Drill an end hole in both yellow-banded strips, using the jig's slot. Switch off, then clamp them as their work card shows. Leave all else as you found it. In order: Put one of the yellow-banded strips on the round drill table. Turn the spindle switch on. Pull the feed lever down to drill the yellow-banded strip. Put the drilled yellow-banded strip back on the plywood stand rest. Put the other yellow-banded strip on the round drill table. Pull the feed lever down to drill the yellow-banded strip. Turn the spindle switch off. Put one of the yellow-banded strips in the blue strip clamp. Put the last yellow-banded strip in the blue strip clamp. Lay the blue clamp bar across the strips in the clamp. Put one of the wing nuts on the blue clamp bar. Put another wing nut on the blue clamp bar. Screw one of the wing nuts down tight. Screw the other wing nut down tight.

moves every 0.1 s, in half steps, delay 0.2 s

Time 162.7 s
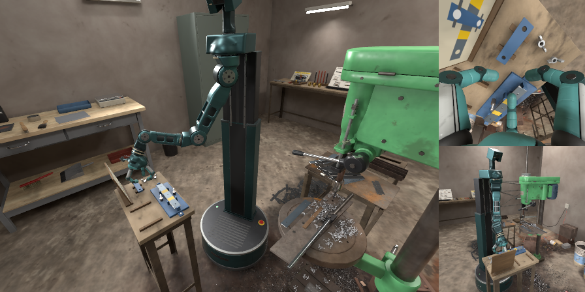C529 R385662463501600501576499565050t500467638i529517638m471517638e462612490

R489500503
hold
hold
hold
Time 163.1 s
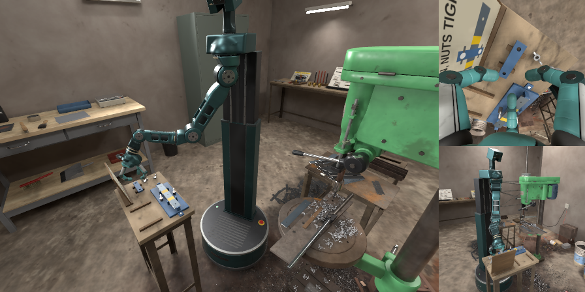C529 R381662465501600499579500562050t500467638i529517638m471517638e459610490

hold
hold
hold
R500518500
R499538502
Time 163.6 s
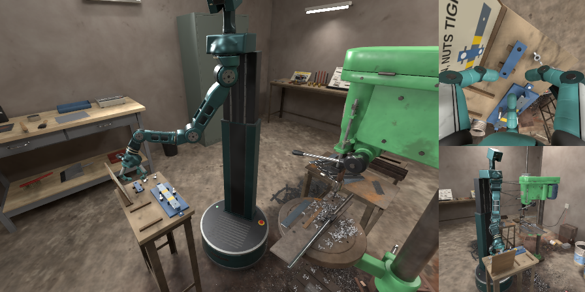C529 R381662465500600500579500562050t500467638i529517638m471517638e459611490

R501558504
R499566504
R499558502
R500542500t500502499i498499498m502499499
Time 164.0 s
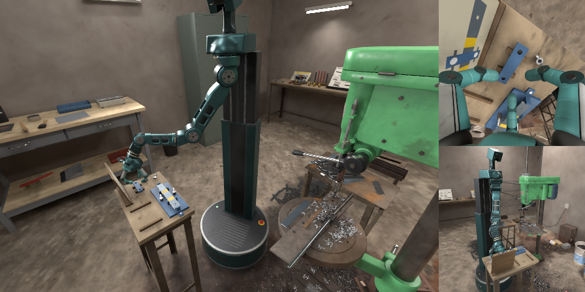C529 R381672465501600500579500562050t500467638i529517638m471517638e459610491

R500524500t500507499i493496498m507496499
Rt500511499i490494499m510494499
R500502500i491495499m510494499
Rt500495500i500500499m501500499
